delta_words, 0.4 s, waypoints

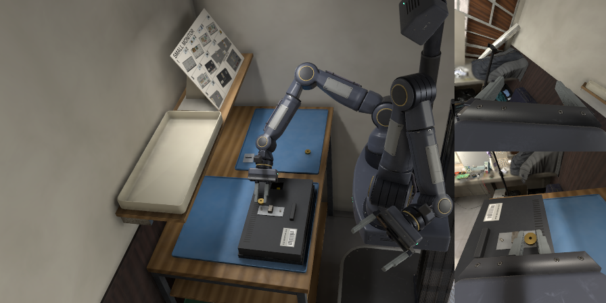R -91 1263 1165, -21 57 -79, -97 0 26, 25. L 207 998 706, -87 7 -48, -47 -35 81, 110. Base. Camera 1370, -11 65 76, 98 17 0

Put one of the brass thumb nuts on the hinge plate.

R left 4 down 10 near 14 close 24 L right 0 tipaway 0 B500500500
